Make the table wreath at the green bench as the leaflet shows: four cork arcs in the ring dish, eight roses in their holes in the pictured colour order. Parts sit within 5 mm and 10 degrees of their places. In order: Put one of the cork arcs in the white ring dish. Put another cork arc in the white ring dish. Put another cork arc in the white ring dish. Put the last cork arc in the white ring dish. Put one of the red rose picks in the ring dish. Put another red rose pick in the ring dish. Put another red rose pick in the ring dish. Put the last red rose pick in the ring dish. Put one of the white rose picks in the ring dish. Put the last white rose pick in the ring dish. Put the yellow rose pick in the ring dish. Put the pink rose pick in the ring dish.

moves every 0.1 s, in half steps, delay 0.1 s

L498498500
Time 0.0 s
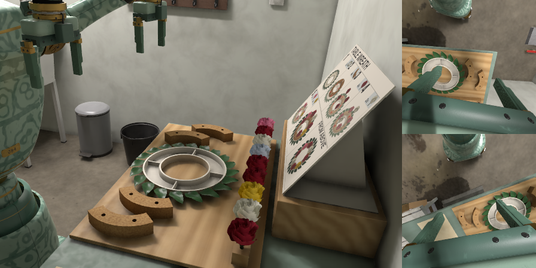C526 R423561427500600501540499592110e383514367 L465556499501600499540500592110e435519563

R498500500
B502501501
B505502502
B507502502
B510503503
B512504504
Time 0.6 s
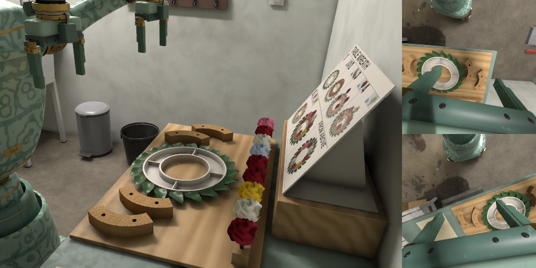C526 R425561427500600501540499592110e385514367 L466556499501600499539500592110e436519563

B513505505
B515506506
B518506506
B519507507
B520507507
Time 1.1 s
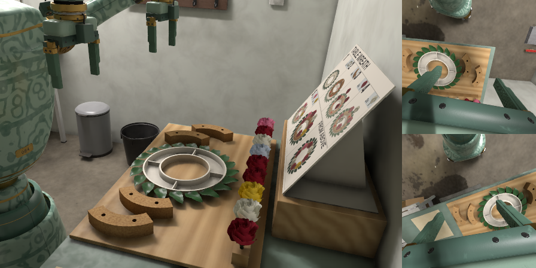C526 R434561428500600500538500593110e396514368 L474556502501600499538500593110e443519564

R500498502 L500500502 B522508508
B523508508
B524508508
B524509509
B525509509
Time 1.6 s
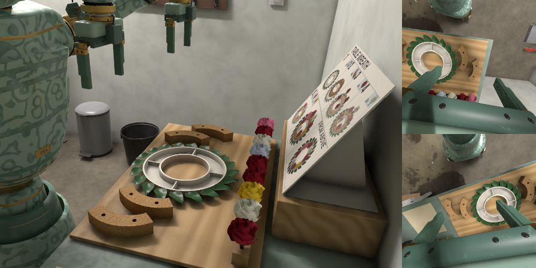C526 R449561431500600501535500594110e412514369 L486557505501600500535500594110e453519567

B525509509
B525509509
B525509509
B524509509
B523509508
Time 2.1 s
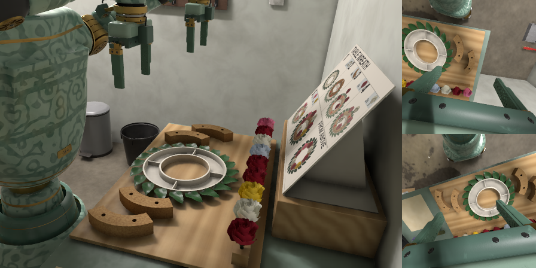C526 R465561434500600501532499595110e430514371 L500556509501600500532500595110e464519570

B523508508
B522507508
B521507507
B519507507
B517507506
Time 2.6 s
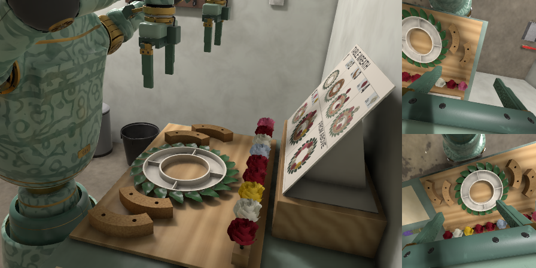C526 R479561437500600501529499596110e446514373 L512556514501600500529500596110e474519573

B516506505
B514505505
B511504505
B509503503
B507502502
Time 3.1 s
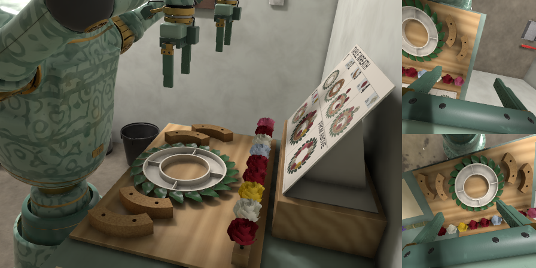C526 R489561440500600501527499596110e457514375 L520557517501600500527500596110e481519576

B505502502
hold
hold
hold
hold
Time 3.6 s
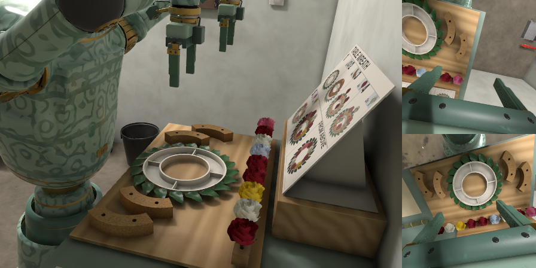C526 R491561441500600500526500596110e460514376 L522557518501600500526500597110e483519577

hold
hold
hold
R496504498500500500460 L498504500500500500460
R490524483500502500460 L494532495500502500460
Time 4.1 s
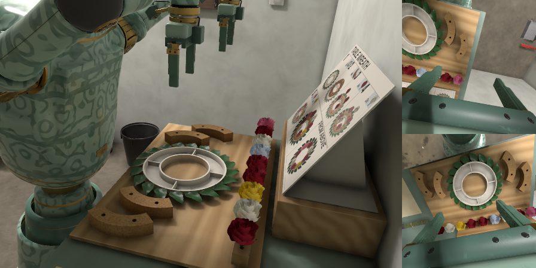C526 R491561441500600501526499596109e460514376 L522557518501600500526500597110e483519577

R482548468500504500460 L493562493500502500460
R477564455500506500484 L491582489500502500483
R471572450500508500500 L489592489500502500500
R469574450500508500500 L487596488500504500500
R472576448500506500500 L487598488
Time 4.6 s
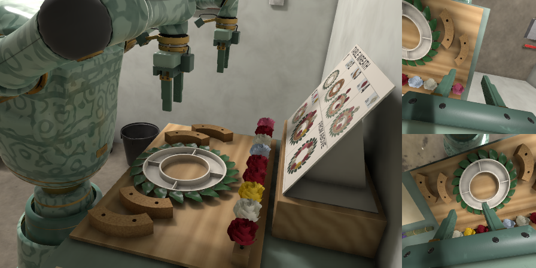C526 R485577430500600500532499595054e458522365 L520577516500600500528500596054e485528579

R472574448500506500500 L489596489498502498500
R470576448500506500500 L489596489498504498500
R471574450500508500500 L489596489500504500500
R471574450500508500500 L489594489
R472576448500506500500 L489584491500502500500
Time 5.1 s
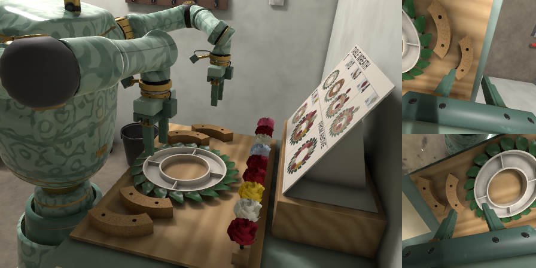C526 R477599416500600501538499593054e450535351 L517604512501600500531499595054e489540579

R471572450498506500500 L491566491
R475562457498506500500 L494536495498502498500
R480550465500506500500 L498510500
R486528480
hold
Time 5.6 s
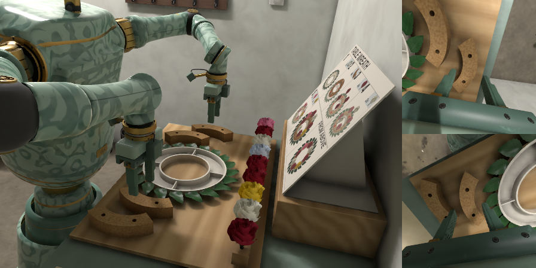C526 R471616405500600501543499590054e440545342 L516616511501600500532500595054e492546578

hold
hold
hold
R502514500
R502528500
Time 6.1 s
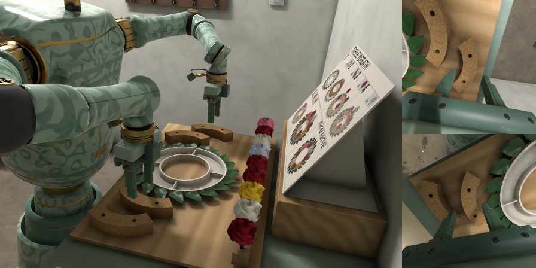C526 R471617404500600500543500590054e439546341 L516616511501600500532500595054e492546578

R500532500
R500530500500498498500
R500528500
R500522500
R498514500
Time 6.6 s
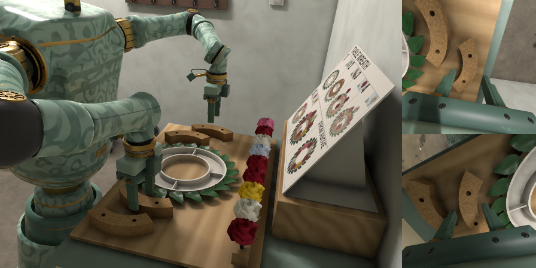C526 R471625404501600500542500591054e440550342 L516616511501600500532500595054e492546578

R498508500500500500473
hold
hold
R500500500
R500496500
R500478500
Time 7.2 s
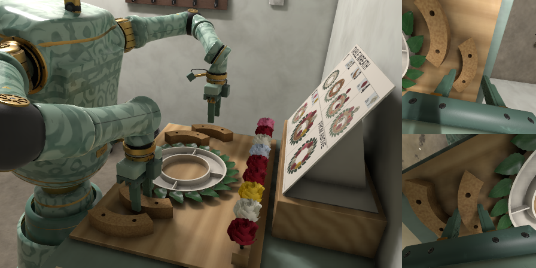C526 R471627404501600500542500591035e441552342 L516616511501600500532500595054e492546578

R498452502500502500490
R499430512498506500500
R501424528498514500500
R505450559500532500500
R508484589502550500500
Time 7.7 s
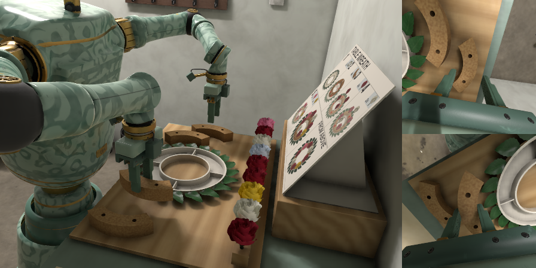C526 R471613407501600499547500588034e442545343 L516616511501600500532500595054e492546578

R508504604502556500500
R509510602502554500500
R507520583502546500500
R503528561502534498500
R500520532502518498500
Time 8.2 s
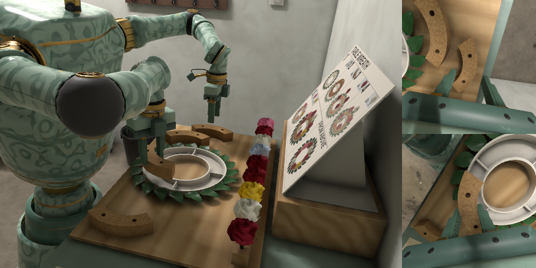C526 R474613432500600499582501557035e463549362 L516616511501600500532500595054e492546578

hold
hold
R500500500
R500502500 L500502500
R498506500 L500514500
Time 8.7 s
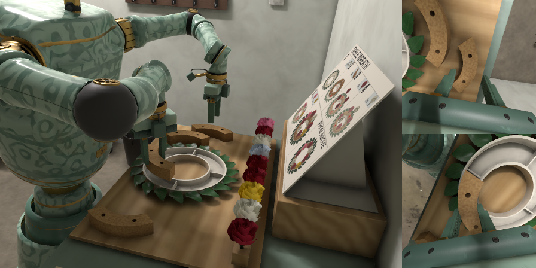C526 R474616436501600500586499550035e466552365 L516616511501600500532500595054e492546578

R498512498 L500526502500500502500
R498518500 L500532502
R498524500 L498532500
R500526500 L498528500
R500528500 L498522500
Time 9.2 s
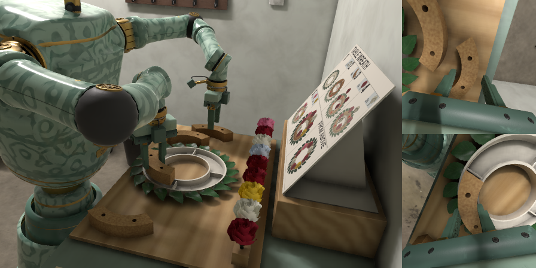C526 R474620436501600500586500550035e466555365 L516623511500600500532500595054e492549577

R502524502 L500514500
R502516502498500500519 L500508500500500498473
hold
R498502500 L498500502500500500500
hold
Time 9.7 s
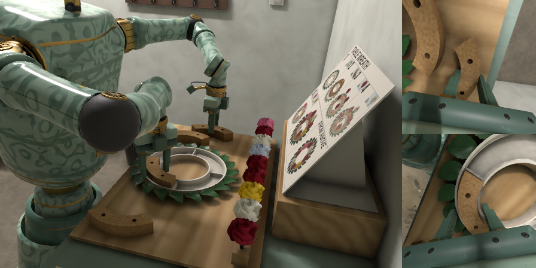C526 R474626436500600499586500550054e466558366 L516627511501600500532500595035e493551577

R500494500 L500496500
R500464498500502500500 L500478500
R497434494500510500500 L500454498500500500490
R491438475500534500500 L497432492500504500500
R487458456500558500500 L498424480500508500500
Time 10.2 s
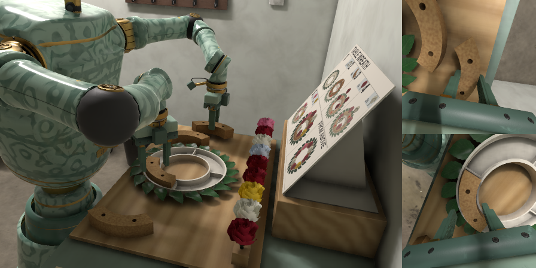C526 R474619435501600499588500548054e466553365 L516622511501600500532500595035e492549577

R486482446502572500500 L498446447502520500500e529462459
R486498444500574500500 L497476417502534500500
R485504442500574500500 L499494403500540500500
R484504446500574500500 L497502401500538500500
R484504446500574500500 L495504401498538500500
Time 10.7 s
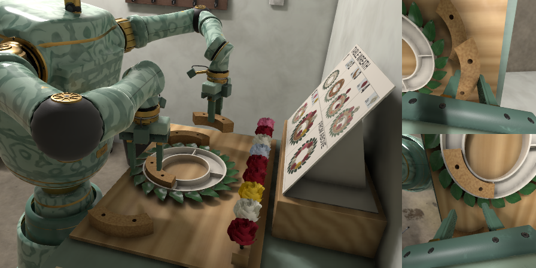C526 R470614421500600500599500485054e454555351 L516610495501600500553499585034e501542564

R484504444500574500500 L497506399498540500500
R484504444500574500500 L497506401498540500500
R484504446500574500500 L497508405498540500500
R486504446498574500500 L499516423498532500500
R484504446498574500500 L498524443498522498500
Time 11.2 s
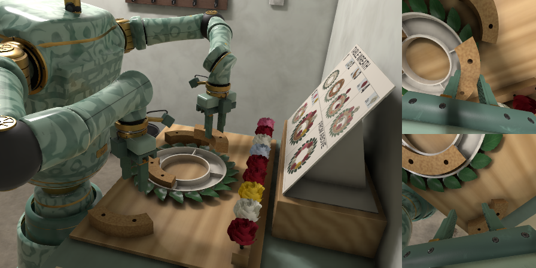C526 R466615406500600500565500424054e437559340 L514612468500600501580500559034e510544538

R484504446500574500500 L499518470498512498500
R486504444500574500500
R486504444500572500500 L500500500
R486502450500568500500
R489502469498542500500
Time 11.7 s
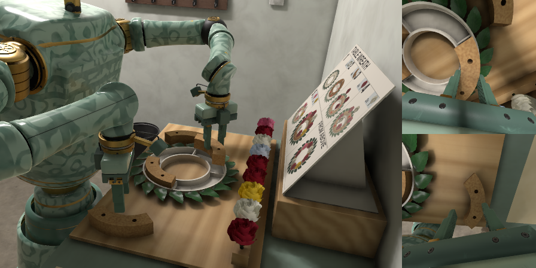C526 R462616392500600500506500400054e418560333 L514616460501600500586499550034e511547531

R497500490498514500500
hold
hold
R498512502500498500500 L500506500
R498526502 L500512500
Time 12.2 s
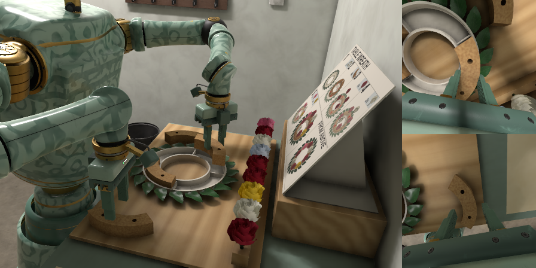C526 R461616387500600500480500402054e413560332 L514616460501600500586499550034e511547531

R500532502500498502500 L500518500
R500532500 L498522500
R498528500 L498528502
R498522500 L498528500
R498514502 L498522500
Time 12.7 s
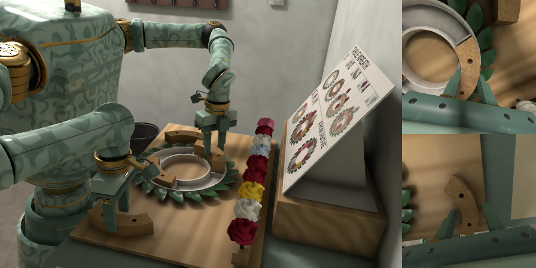C526 R461625386499600499481499402054e414563333 L514622460501600500586499550034e511551530

R500508502500500498473 L498516500500500500519
L498508500
hold
hold
R500496500 L498494502
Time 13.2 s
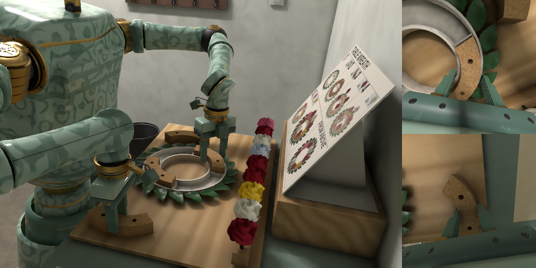C526 R461627387500600500481500402035e413564333 L514626460501600500586499550053e511553530

R500478500 L498466502500502500500
R500456502 L498438504500508500500
R504434504500498500500 L490438519500532500500
R511426513500494502500 L480456534500556500500
R534446536500482502500 L477480542500568502500
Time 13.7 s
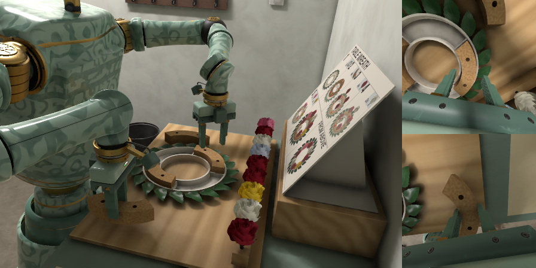C526 R461616387500600500482500402035e414561333 L512614463501600500594499535053e511547533

R558474555500472500500 L479496542500572502500
R569494564500468500500e606498538 L477504542500572500500
R571502566500468500500 L477504544500570500500
R571502568500466498500 L475504543502572500500
R570504570500466498500 L475504543502572500500
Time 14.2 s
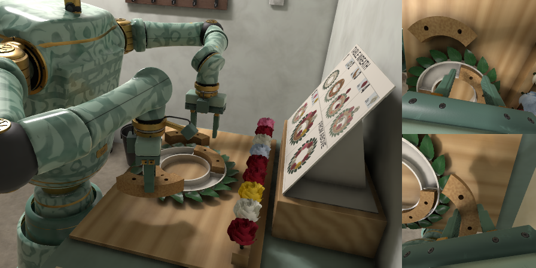C526 R478611403499600499509500400035e438559341 L506614474501600499595499468053e509551545

R571504568500466498500 L477504542500572500500
R571504568502466498500 L477504544500572500500
R571504568502466498500 L475504543500572500500
R567506564500470498500 L475504541502570502500
R556516553500474498500 L477504542502570502500
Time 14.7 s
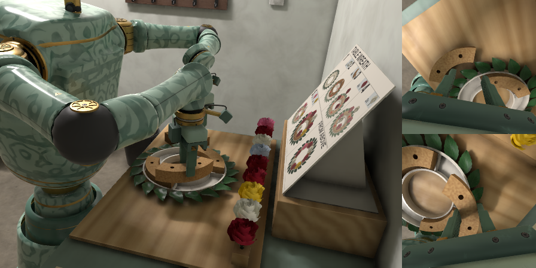C526 R496612419499600500538500407035e460558358 L501615485501600499558499419053e505557557

R540526537500480498500 L477504542500572500500
R520518518 L475504541500572500500
R506506505502498498500 L476504537500566500500
L485502522500542500500
hold
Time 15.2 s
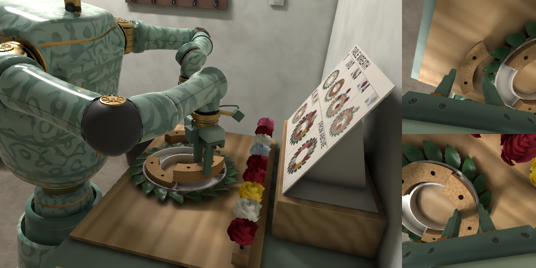C526 R505616428500600500551500414035e467560367 L494616497501600500491500400053e499561568

hold
hold
R500504498 L498512502
R500512496498498500500 L500526502
R500518498 L500532502
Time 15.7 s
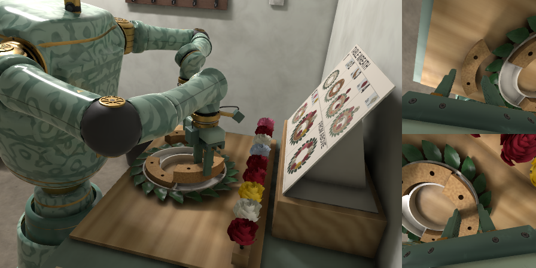C526 R506617427500600500551500414035e467560367 L494618497501600500489500401053e498562569

R500522500500500500500 L498532500
R498526500 L498528500
R498528500 L500522500
R498524502 L500514500
R498518502500500500519 L500508500500500500473
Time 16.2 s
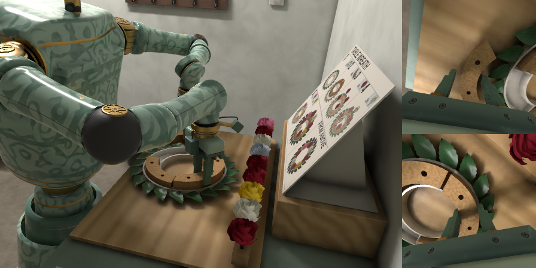C526 R506624427500600499551500414035e467564367 L494626498501600500489500401053e497567569

R498506502
R498500502
hold
hold
hold
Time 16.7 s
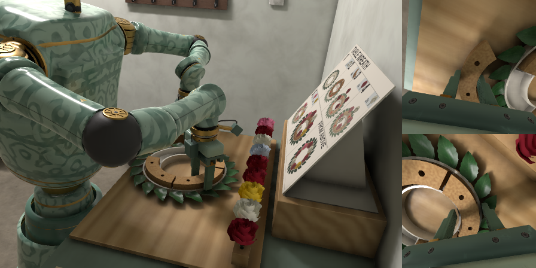C526 R505626428500600499551500414054e467565368 L494627498500600500489500401035e497568569

R500494500 L498496500
R500468500 L498476500
R504442498500498500516 L498452498
R523430495498492502500 L495430489500494500500
R548434487496484504500 L489422477500484500500
R569452482495476506500 L478450445500466500500
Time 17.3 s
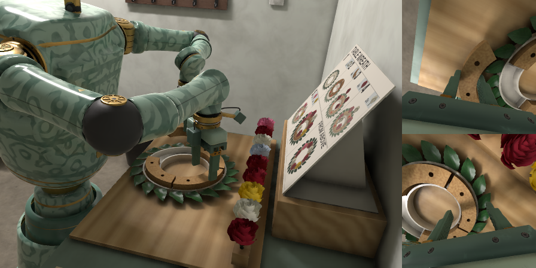C526 R506618427500600499552500415070e468558368 L494620497501600500490500401035e498562569

R581468479495472507500 L469484416500448500500
R585476476493470507500 L465502403500440500500
R585476478493470505500 L462508407498442500500e535490387
R573478482494474503500 L468518424498452500500
R560482485494480501500 L476528445498464502500
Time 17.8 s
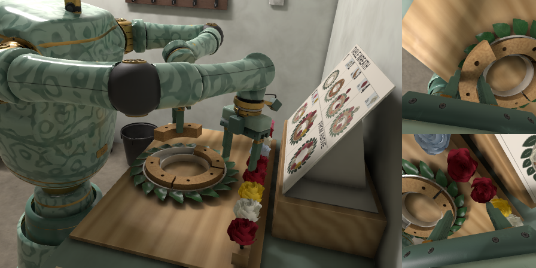C526 R529606421493600493573501432070e475547382 L486612475501600500536500407035e510554543

R535490490496488500500 L487520470498480502500
R512496497498496500500 L495506489
R500500500
hold
hold
